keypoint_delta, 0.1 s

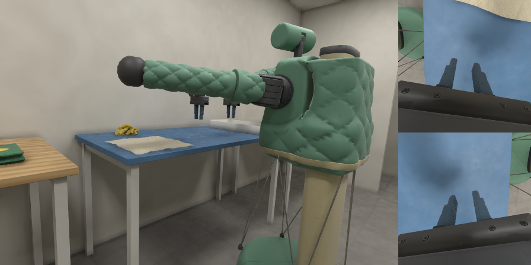R 222 97 1540, 0 100 -1, 70 -1 -72, 30. L 2 96 1306, 0 100 0, -69 0 72, 30. Base. Camera 1040, 1 14 99, 100 -4 0

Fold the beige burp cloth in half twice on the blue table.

R499500499500500501500500501 L499500499500501501500501501 B493536500
